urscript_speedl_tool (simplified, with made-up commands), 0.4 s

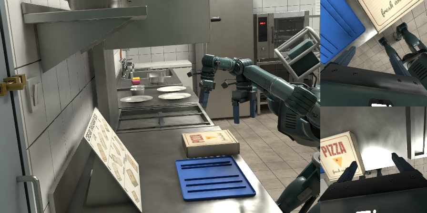R 183 404 1871, -20 98 -1, -5 0 100, 100. L 320 404 1538, 0 100 1, 73 -1 69, 100. Base. Camera 575, -1 21 98, 100 7 0

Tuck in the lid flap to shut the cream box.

halt
